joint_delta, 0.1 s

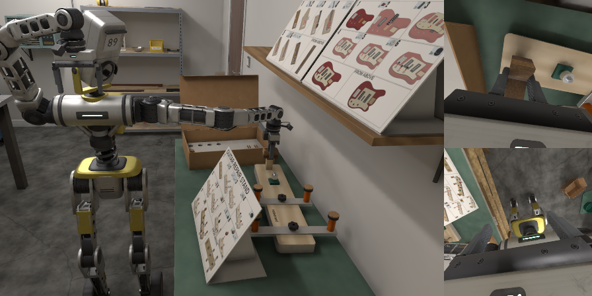R joints 157 6 -104 76 -25 103 -111, 278 22 512, 0 0 -100, 0 -100 0, 110. L joints 87 70 99 51 -93 -85 -36, 1 766 125, 0 1 -100, 100 -8 0, 35. Torso joints 473. Base. Camera 1320 334 783, -90 13 -42, 13 99 4

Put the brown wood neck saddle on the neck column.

L497501509502497505498465 B500500500
